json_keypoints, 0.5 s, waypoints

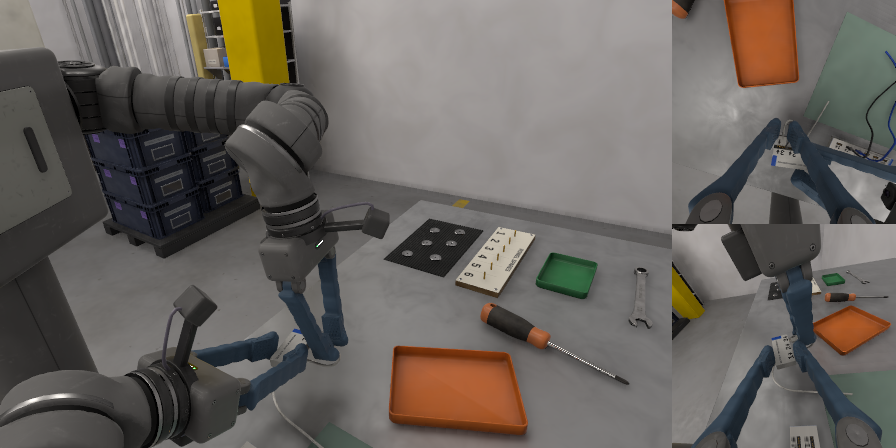R 462 -60 93, 35 84 -42, 92 -39 0, 29. L 515 -30 88, 16 -5 -99, -25 -97 1, 11. Camera 624 -430 458, -19 87 -44, 98 18 -8
{"right": {"points": [419.3, -160.0, 144.0, 439.0, -50.2, 93.4, 484.5, -69.4, 93.5]}, "left": {"points": [495.1, -24.1, 206.0, 510.7, -45.1, 87.9, 518.6, -15.0, 87.7]}}

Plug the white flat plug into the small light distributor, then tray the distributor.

{"right": {"points": [418.2, -159.5, 143.8, 443.4, -51.8, 93.2, 480.0, -67.7, 93.3]}, "left": {"points": [487.6, -20.7, 205.0, 500.8, -34.1, 86.0, 504.3, -14.2, 85.9]}}
